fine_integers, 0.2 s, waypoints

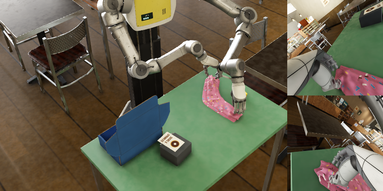R 368 252 55, 0 1 -100, 58 81 1, 36, tips 14 25 134, 25 77 135, 7 77 135, -11 77 131. L 670 211 56, 1 0 -100, -95 32 -1, 36, tips 14 -25 134, 25 -77 135, 6 -77 135, -11 -78 131. Base. Camera 1817 -717 1536, -68 25 -69, 40 91 -8
36801,25156,5526,9597,29908,97,3601,1428,2455,13419,2488,7679,13541,659,7673,13540,-1124,7709,13146,67049,21132,5594,-18255,25536,-100,3608,1436,-2479,13384,2493,-7686,13503,637,-7729,13528,-1117,-7754,13125,0,0,0

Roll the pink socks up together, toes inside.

37881,22863,9171,9857,29797,-65,3582,1403,2408,13412,2485,7664,13538,662,7669,13543,-1122,7687,13090,65016,21574,9167,-18033,25681,-117,4358,1335,-2077,13384,2493,-8082,13504,637,-8019,13527,-1117,-8148,13125,0,-5,-3
